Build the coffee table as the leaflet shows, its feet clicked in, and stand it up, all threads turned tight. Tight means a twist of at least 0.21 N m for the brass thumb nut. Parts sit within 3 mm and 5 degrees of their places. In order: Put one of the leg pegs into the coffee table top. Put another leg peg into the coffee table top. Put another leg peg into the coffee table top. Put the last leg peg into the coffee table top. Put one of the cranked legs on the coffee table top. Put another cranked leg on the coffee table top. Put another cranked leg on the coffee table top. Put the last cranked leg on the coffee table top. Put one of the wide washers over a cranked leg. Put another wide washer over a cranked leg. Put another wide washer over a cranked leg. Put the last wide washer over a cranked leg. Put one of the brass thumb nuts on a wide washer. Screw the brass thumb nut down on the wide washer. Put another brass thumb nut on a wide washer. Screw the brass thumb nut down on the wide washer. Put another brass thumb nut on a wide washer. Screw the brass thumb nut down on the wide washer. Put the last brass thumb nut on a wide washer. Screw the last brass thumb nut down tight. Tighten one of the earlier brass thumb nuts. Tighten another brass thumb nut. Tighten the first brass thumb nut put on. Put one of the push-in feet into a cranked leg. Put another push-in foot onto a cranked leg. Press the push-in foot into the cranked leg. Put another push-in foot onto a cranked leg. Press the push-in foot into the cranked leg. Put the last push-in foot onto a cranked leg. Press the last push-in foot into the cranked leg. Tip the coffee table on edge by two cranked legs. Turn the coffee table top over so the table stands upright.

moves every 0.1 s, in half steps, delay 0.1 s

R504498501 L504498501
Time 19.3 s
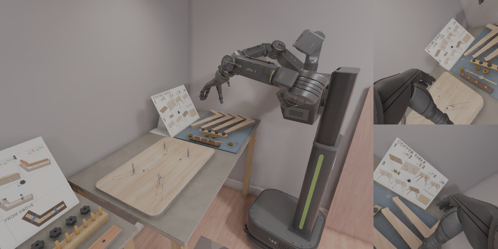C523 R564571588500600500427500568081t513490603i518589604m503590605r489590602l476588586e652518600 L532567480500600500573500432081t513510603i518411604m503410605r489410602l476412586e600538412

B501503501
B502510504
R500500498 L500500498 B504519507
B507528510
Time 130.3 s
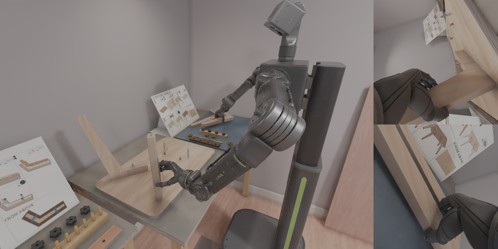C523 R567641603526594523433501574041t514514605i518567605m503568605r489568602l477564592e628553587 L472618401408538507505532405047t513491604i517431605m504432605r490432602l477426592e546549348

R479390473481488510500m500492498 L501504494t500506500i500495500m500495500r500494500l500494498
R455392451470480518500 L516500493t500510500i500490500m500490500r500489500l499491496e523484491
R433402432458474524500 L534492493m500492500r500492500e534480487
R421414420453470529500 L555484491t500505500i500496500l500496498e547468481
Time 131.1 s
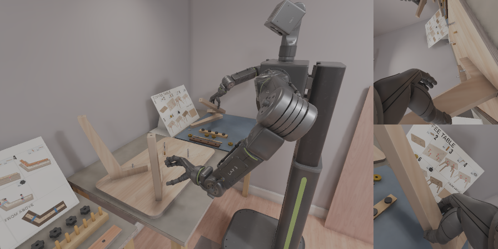C523 R548609582501599485414509551041t514514605i518567605m503568605r489568602l477564592e636542587 L485612403408536511500530405066t513500604i517421605m503421605r489421602l478420590e551539346

R424446389448468532500 L553452614487552514500
R426454386448468532500 L547452623486556515500
R429460382448466532500t500530491r501495500 L543452624486558517500
R435466386448466534500 L540452625486560517500
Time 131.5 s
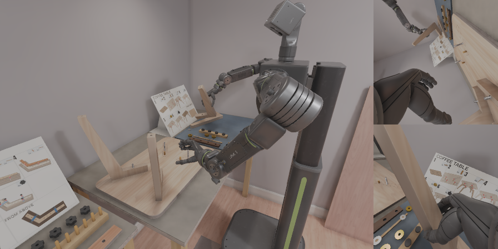C523 R537601566491591459406506533041t514514605i518567605m503568605r489568602l477564592e632542587 L494604421411532532475523406066t513500604i517421605m503421605r489421602l477421590e551536346

R437472392450468534500 L539452625486562519500
R443476402450470534500 L539452625486562519500
R447480413452468533500 L536452626486562519500
R452482426452468533500 L538452627486562519500
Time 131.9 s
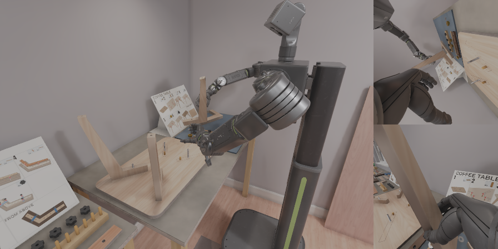C523 R526595547487572432401494513041t513514605i518567605m503568605r490568602l477564592e623548587 L502595445424528559441510420066t513500604i517421605m503421605r489421602l477421590e545536349

R456484439452468533500 L539454623484560519500
R463486455455472529500e473612464 L537460604484552519500
R470488467460474526500e474604458 L527462586486542515500
R476490477464476523500e475590456 L524460581490536516500
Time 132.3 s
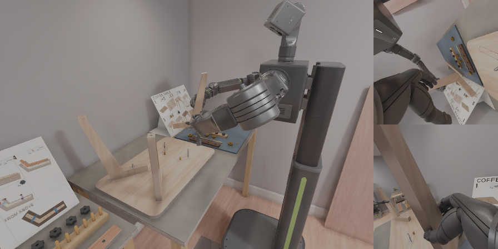C523 R518591536492548413403478497041t513514605i518567605m503568605r490568602l477564592e614566583 L510587467447528580416495446066t513500604i517421605m503421605r489421602l477421590e532540354

R485494483476484515500e484562468 L528458590490536518500e410578577
Re499532484 L533454603488538516500e390574609
L537448614486542517500
L535450622486542517500
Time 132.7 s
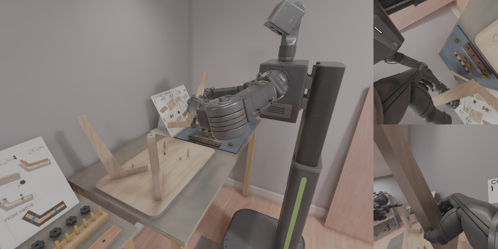C523 R515589533498533406406467491041t512514605i518567605m503568605r490568602l477564592e609578576 L517578489466529589406483470066t513500604i517421605m503421605r489421602l477421590e515553369

L526466628489534514500
L514486626492524510500
L505500589
L501504543498506502500
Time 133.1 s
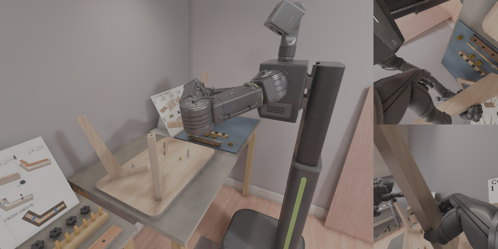C523 R515589533498533406406467491041t512514605i518567605m503568605r490568602l477564592e609578576 L522572509480533592404475488066t513500604i517421605m503421605r489421602l477421590e503557389

hold
hold
hold
R498500498
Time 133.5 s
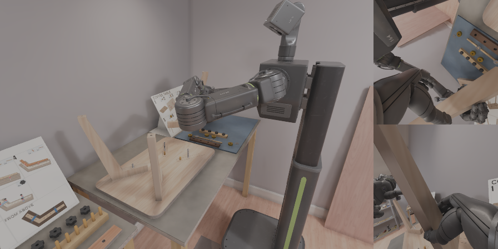C523 R515589533497533406406467491041t512514605i518567605m503568605r490568602l477564592e609578576 L522572515482533593404474491066t513500604i517421605m503421605r489421602l477421590e500558396

L494506511496498499500
L491512533490496500500
L487516550488496499500
L486520556488498499500
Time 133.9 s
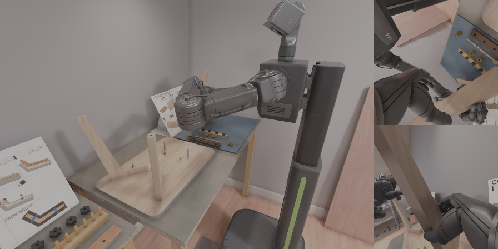C523 R515589533498533406406467491041t512514605i518567605m503568605r490568602l477564592e609578576 L521573519481536591404473491066t513500604i517421605m503421605r489421602l477421590e498557402

L487520552
R501500496 L488520545
L490520539
Rt502530491i499481497m501492499 L490520535500498500500
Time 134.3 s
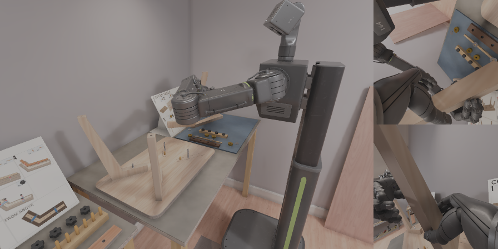C523 R515589533498533406406467491041t512514605i518567605m503568605r490568602l477564592e609578576 L519576527481541589404473492066t513500604i517421605m503421605r489421602l477421590e497558410

L492516527
hold
L497506503
hold
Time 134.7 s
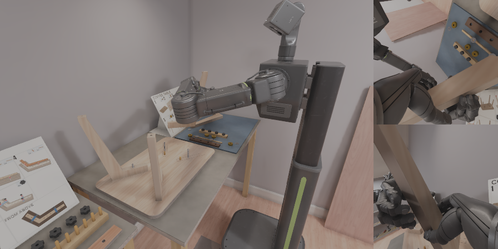C523 R515589533498533406406467491041t513514605i517567606m503568606r490568602l477564592e609578576 L518579533480541589404473491066t513500604i517421605m503421605r489421602l477421590e497560415

hold
hold
Lt500495500i500504500m500505500r500505500l500505501
hold
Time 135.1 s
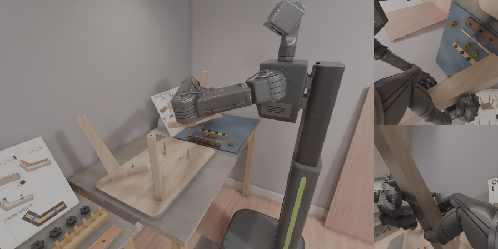C523 R515589533498533406406467491041t513514605i517567606m503568606r490568602l477564592e609578576 L518579533480541589404473491066t513500604i517421605m503421605r489421602l477421590e497560415

L499500496t500495500i500504500m500505500r500505500l500505501
Lt500495500i500504500m500505500r500505500l500502499
Lt500495500i500504500m500505500r500505500
Lt500495500i500504500m500505500r500505500
